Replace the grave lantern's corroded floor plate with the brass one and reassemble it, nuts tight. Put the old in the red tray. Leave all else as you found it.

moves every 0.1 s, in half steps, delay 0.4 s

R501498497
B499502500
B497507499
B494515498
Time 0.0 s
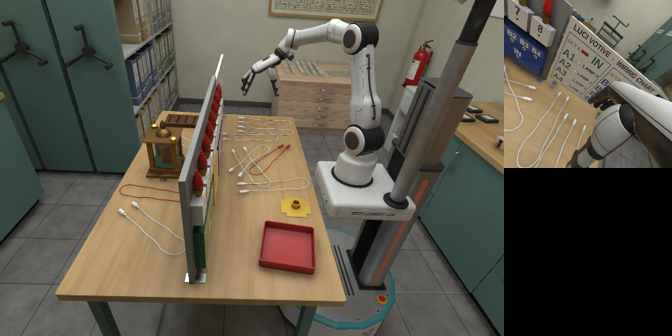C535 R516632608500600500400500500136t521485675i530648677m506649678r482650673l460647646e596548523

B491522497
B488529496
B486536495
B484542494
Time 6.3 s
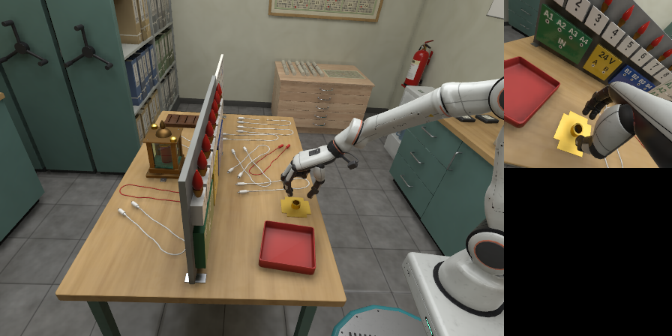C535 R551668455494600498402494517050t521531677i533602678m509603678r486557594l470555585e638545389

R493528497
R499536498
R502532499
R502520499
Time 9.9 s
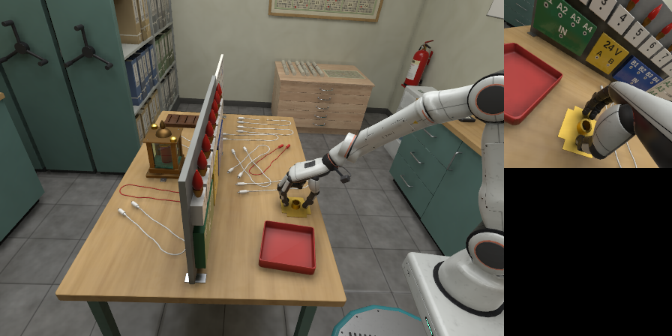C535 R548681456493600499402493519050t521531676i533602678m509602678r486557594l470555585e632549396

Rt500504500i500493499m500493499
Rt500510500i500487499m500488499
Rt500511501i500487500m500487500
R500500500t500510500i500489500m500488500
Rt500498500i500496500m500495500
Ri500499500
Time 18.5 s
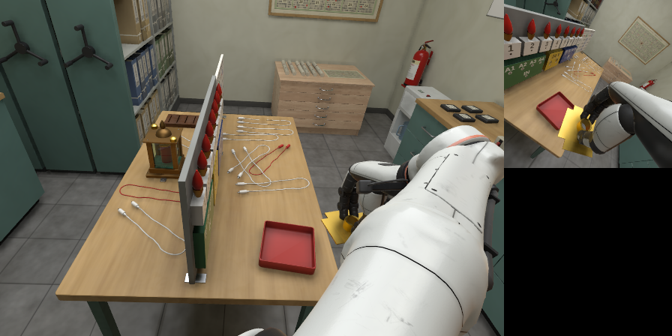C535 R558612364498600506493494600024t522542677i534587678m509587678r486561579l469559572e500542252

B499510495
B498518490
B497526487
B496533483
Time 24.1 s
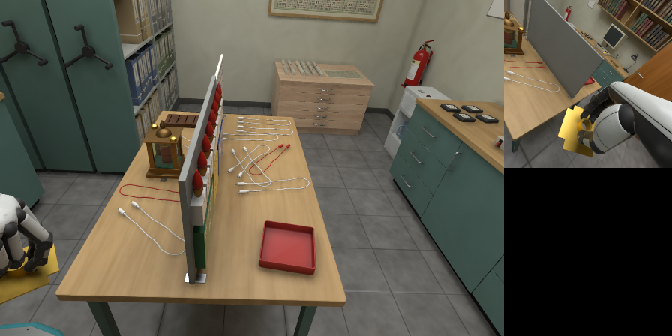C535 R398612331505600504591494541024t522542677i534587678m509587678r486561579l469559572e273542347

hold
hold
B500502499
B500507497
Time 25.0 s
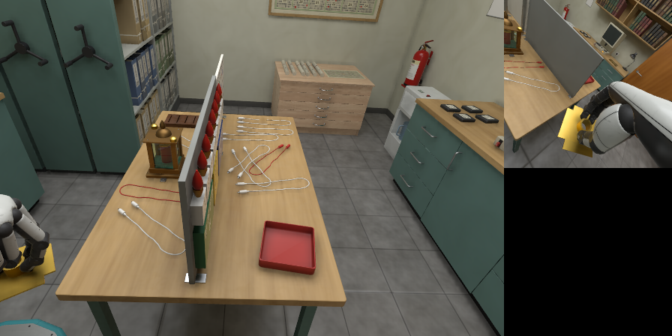C535 R397612331504600505592494539024t522542677i534587678m509587678r486561580l469559572e271542351

B504546480
B504551478
B505556477
B505560475
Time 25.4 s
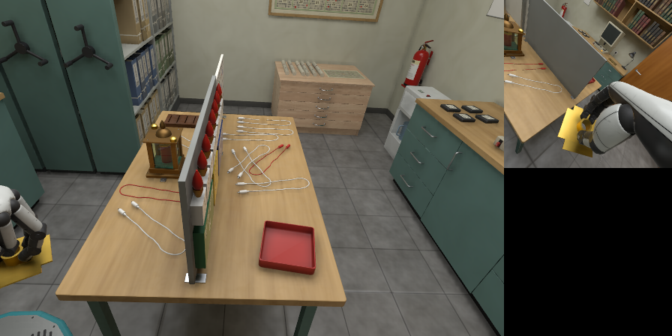C535 R392612338505600504593494536024t522542677i534587678m509587678r486561579l469559572e267542362

B506564473
B506566472
B506569471
B506570470
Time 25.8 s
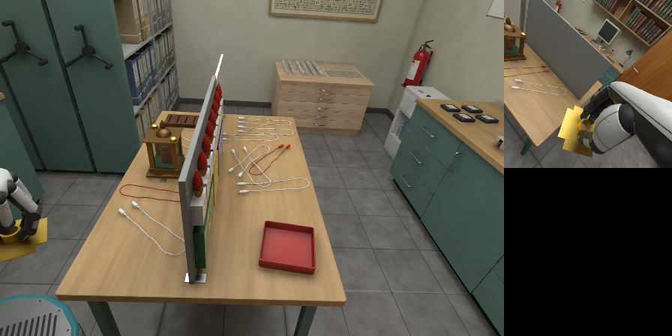C535 R383612350505600504595494530024t522542677i534587678m509587678r486561579l469559572e260542382

B506571470
B506571470
B506571470
B507569470
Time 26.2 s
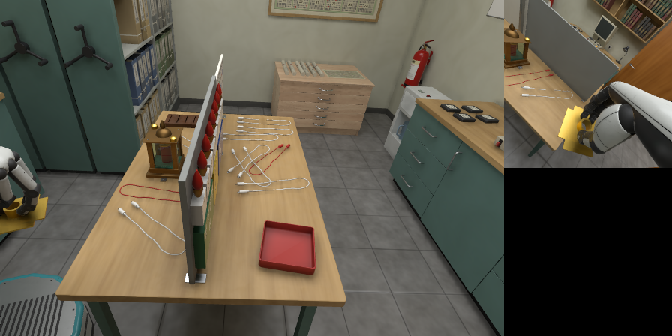C535 R373612368505600504597494522024t522542677i534587678m509587678r486561580l469559572e253542411

B507569471
B506565473
B505562474
B505559475
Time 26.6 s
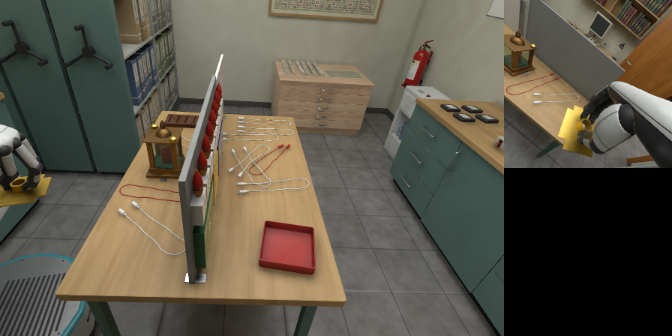C535 R364612388506600503599494513024t522542677i534587678m509587678r486561579l469559572e249542441

B504554477
Rt503524493i497486495 B504548479
B503544481
B503537484
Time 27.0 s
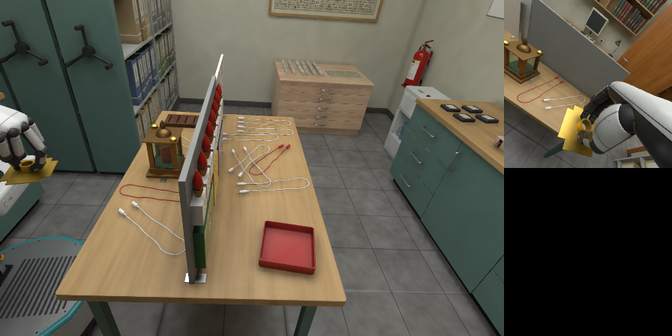C535 R357612407506600502600494504024t522542677i534587678m509587678r486561579l469559572e247542470

B502531487
B502525490
B501518493
B501511495
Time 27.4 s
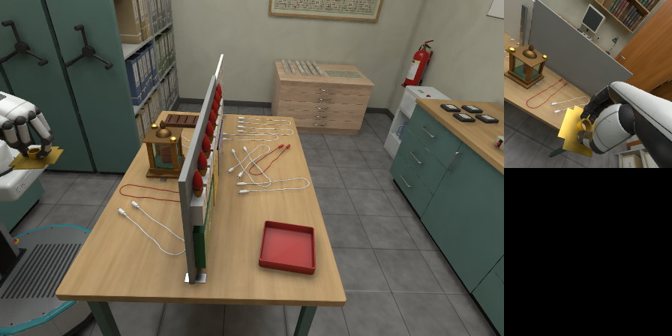C535 R353612422506600502600494498024t522541677i533587678m509586678r486561580l469559572e247542492

hold
hold
hold
hold
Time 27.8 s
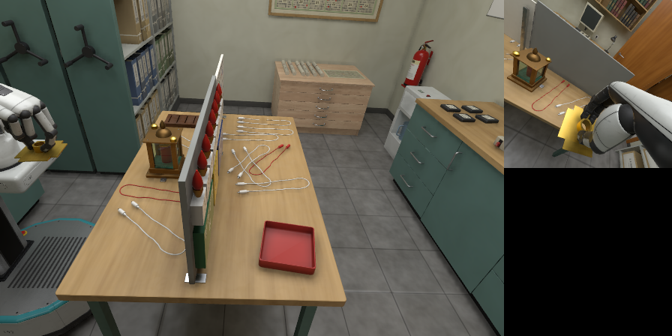C535 R352612430506600502600494494024t522541677i533587678m509586678r486561579l469559572e248542503

hold
R510512496
R523532491500502500500
R537558484
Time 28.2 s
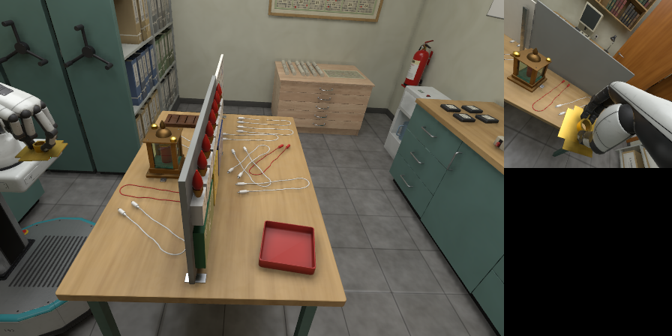C535 R352612430506600502600494494024t522541677i533587678m509586678r486561579l469559572e248542504

R547576478500502500500
R555586476499504498500
R557586474499504498500
R555584476499504498500
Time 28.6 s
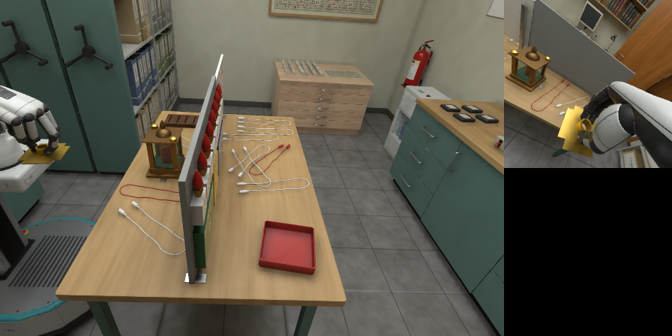C535 R354615429506600502600494493024t522541677i533587678m509586678r486561579l469559572e250541502

R555586476498504497500
R555586476498504497500
R555584476498504497500
R555584476498504497500
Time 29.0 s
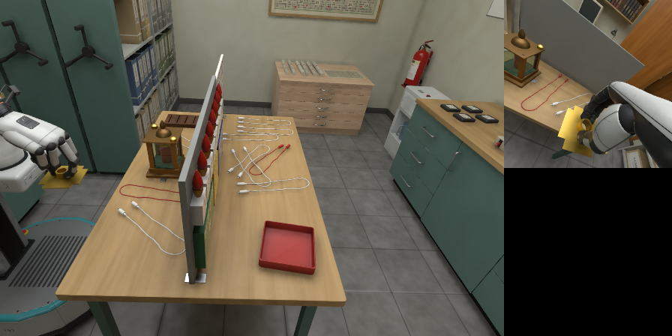C535 R366633423505600503600495491024t522541677i533587678m509586678r486561580l469559572e260540490

R555586476498504497500
R555582476498504497500
R553578475498504497500
R540560480
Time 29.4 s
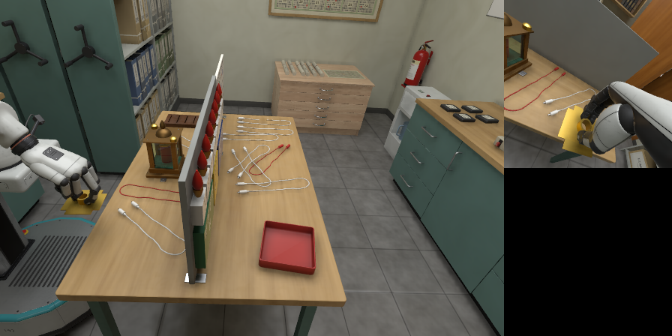C535 R378653418505600503599496489024t522541677i533587678m509586678r486561580l469559572e274543477

R526540489
R511514495497502495500
hold
hold
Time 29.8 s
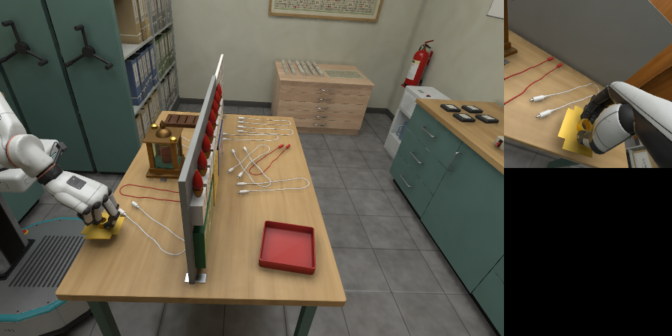C535 R391672412505600503599496486024t522541677i533587678m509586678r486561580l469559572e290551465

hold
hold
hold
Rt502524493
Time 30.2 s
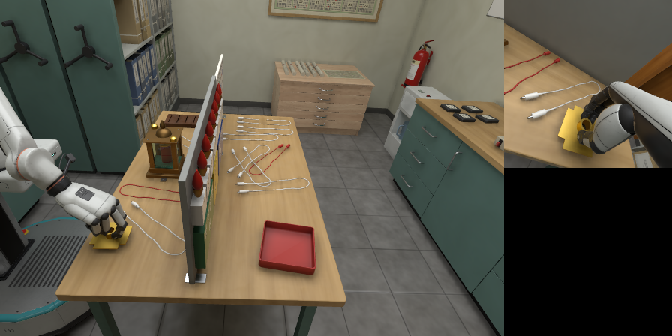C535 R394678410506600502599494485024t522541677i533587678m509586678r486561580l469559572e294554462

R498494501
hold
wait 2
R497498502
R497500502501502502500
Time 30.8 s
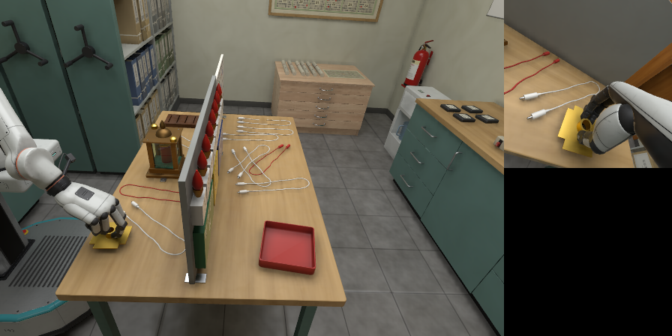C535 R394678410507600502599494485024t522541677i533587678m509586678r486561580l469559572e294554462

R497502502
R495502503499502503500
R495502503
R498502504
R498504501
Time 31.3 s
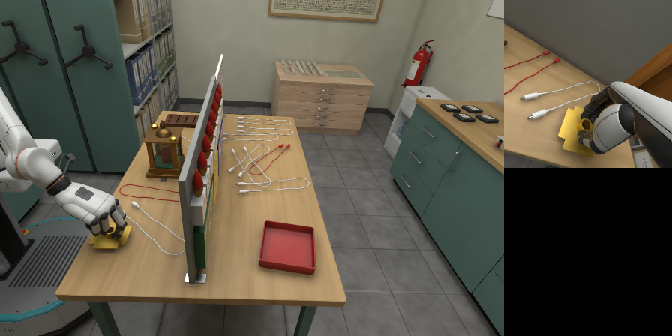C535 R394678410506600502599494485024t522541677i533587678m509586678r486561580l469559572e294554462

R498506501
R498506501
R497506502
R498504501
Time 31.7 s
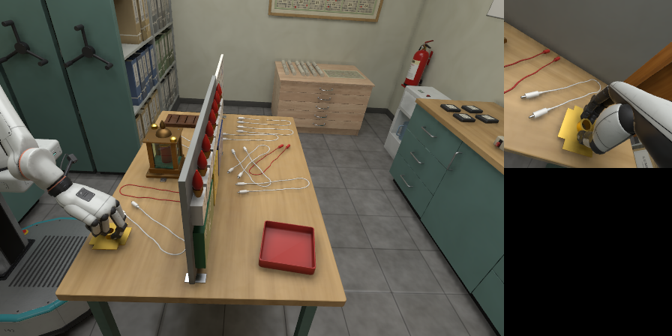C535 R394680411505600502599495484024t522541677i533587678m509586678r486561580l469559572e294554462

R498496501
hold
hold
hold
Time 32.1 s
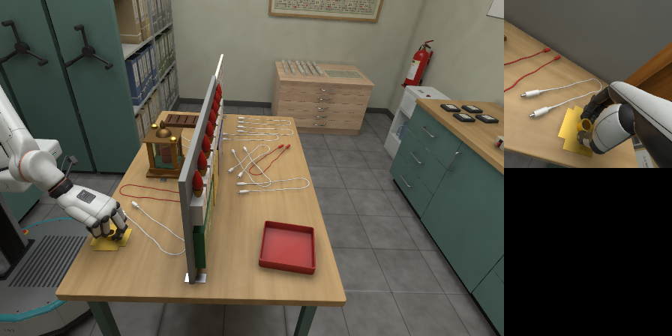C535 R394681411505600502599495484024t522541677i533586678m509586677r486561580l469559572e295554461

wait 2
R498498501t501515496i499492497m500493497
Rt500502500i500499500m500499500
Rt500499500i500501500m500501500
Rt500499500i500502500m500501500
Rt500499500i500502500m500502500
Rt500498500i500502500m500503500
Rt500494500i500508500m500510500r500498503l501498503
Rt500493499i500509500m500510500r500498504l500498505
Rt500496499r500497509l501497508
Rt500499500r500499506l501498507
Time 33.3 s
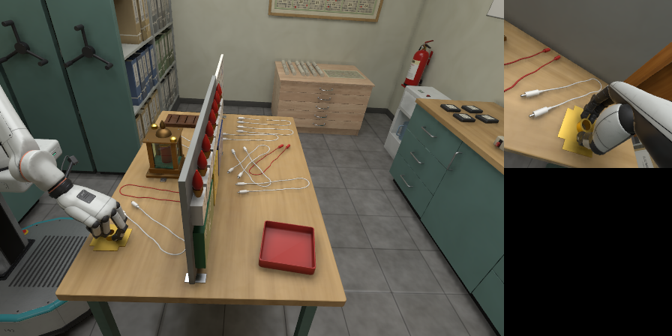C535 R394681411505600502599495484029t521539677i534589678m509588678r486561580l469559572e295554461

Rt500501500i500501500r500499504l501499503
Ri500501500r500500503l501500502
Rr500500503l501500503
Rr500500503
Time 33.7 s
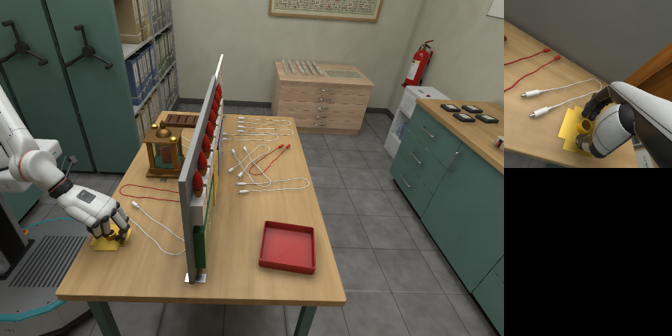C535 R394681411505600502599495484044t521532676i534598678m509599678r486559585l469557577e295554461

Rr500500503l500500503
Rr500499502
hold
R498492501r500499501
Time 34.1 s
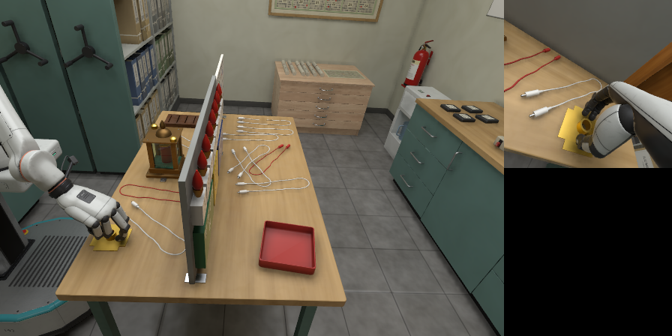C535 R394681411505600502599495484045t521533676i534599678m509599678r486558590l470556582e295554461

R498476501
R498462501
R498458501
R498464501
R498480501
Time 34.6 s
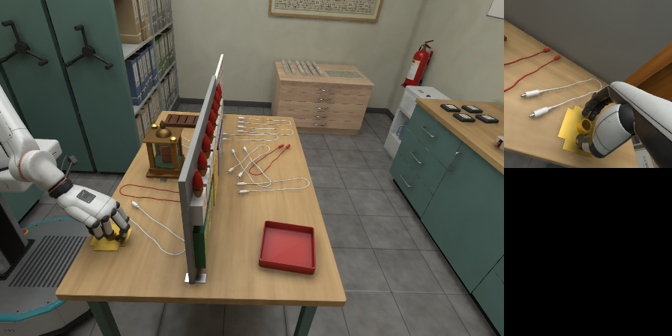C535 R394681411505600502599495484045t521533676i534599678m509599678r486557593l470556585e295554462

hold
hold
hold
hold
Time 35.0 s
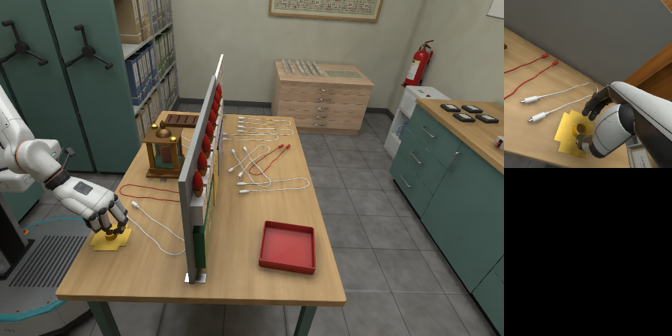C535 R394673411505600502599495484045t521533676i534599678m509599678r486557594l470556585e292552464

Ri500501500
Rt500492502i499511503m499490494
Rt500475503i495528503m498470473
Rt500462501i492540500m499466450
Rt501464498i493536496m501477442
Rt500475496i492521495m502491462
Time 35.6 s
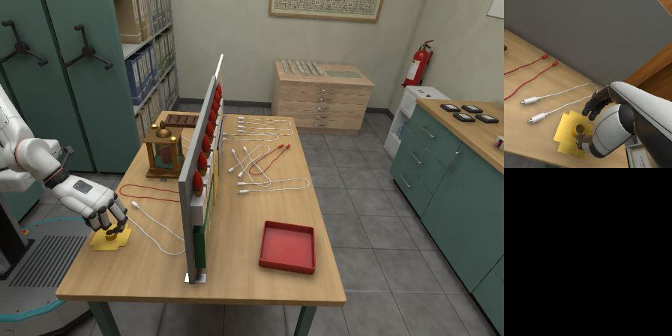C535 R394672411505600502599495484045t521533676i534600678m509599678r486557594l470556585e291552464

Ri495508497m501500481
Rm500500492
hold
hold
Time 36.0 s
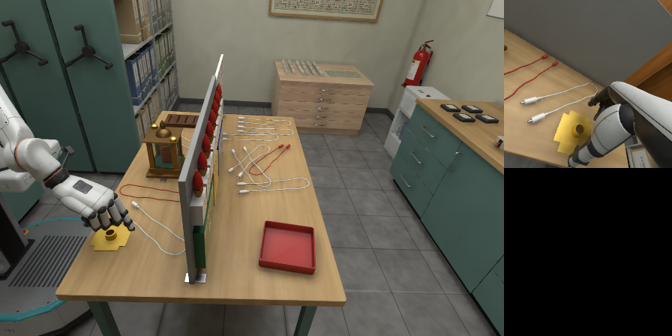C535 R394672411505600502599495484089t522493678i526644678m508562618r486557594l470556585e291552464

R500488516t500506502i500498501
R503478536500498500500t500512502i500492502
R505462562498496501500t500515501i500489502
R506452583497496502500t500511500i500489501
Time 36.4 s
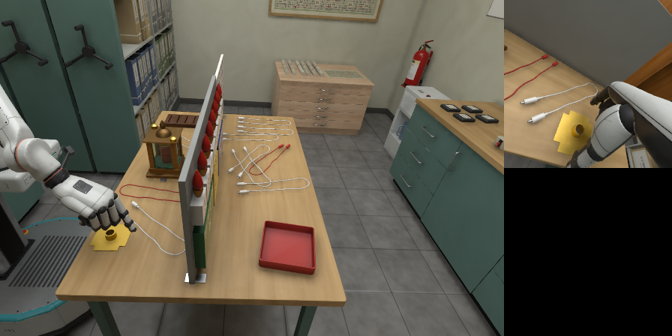C535 R394672411505600502599495484099t521485675i522648676m509562606r486557594l470556585e291552464

R509446591497496502500t500508499i500489500
R508446594498496501500t500510499i500490499
R508446594498496501500t500511500i500490500
R510444593498496501500t500512500i500489500
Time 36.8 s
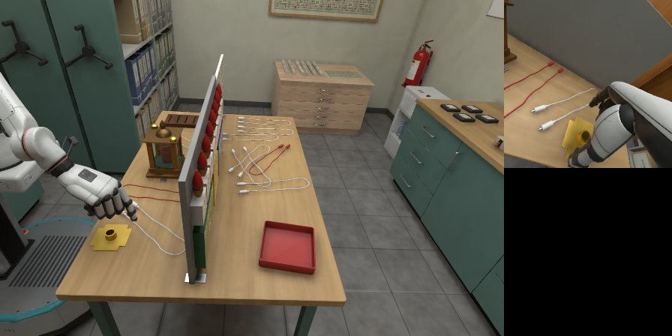C535 R395666421505600501599496485080t522499677i522638679m509562606r486557594l470556585e289549469

R510446593499496503500t500512500i500488500
R509444595499496503500t500510500i500489500
R510446593498496501500t500509500i500489500
R510446593498494501500t500509500i500488500
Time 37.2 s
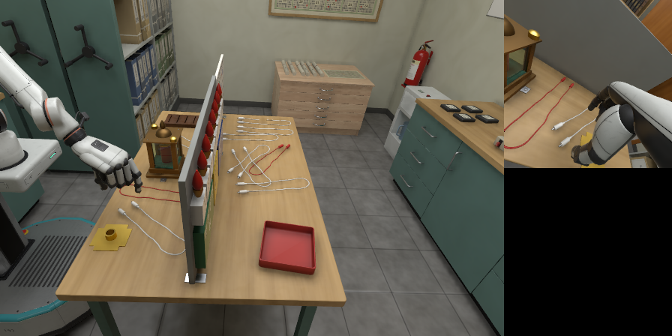C535 R397655441504600498599496488061t522511677i522624678m509562606r486557594l470556585e280544480

R510446593t500509500i500488500
R510446593501496502500t500509500i500494500
R508444594498496501500t500503500i500494500
R508446594498496501500t500503500
